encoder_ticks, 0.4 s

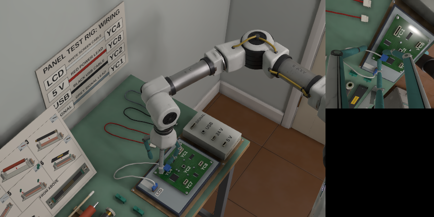R joints 87 29 -95 87 -93 83 67, 542 -50 59, 0 0 -100, -99 16 0, 46, tips 0 -51 199, 16 8 202, -17 8 202. Torso joints 383. Base. Camera 142 731 1437, 29 -56 -78, -89 -46 0
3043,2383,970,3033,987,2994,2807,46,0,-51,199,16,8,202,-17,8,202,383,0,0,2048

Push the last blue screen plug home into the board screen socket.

3045,2382,972,3033,989,2996,2807,31,0,-52,200,4,3,198,-5,3,198,383,0,0,2048
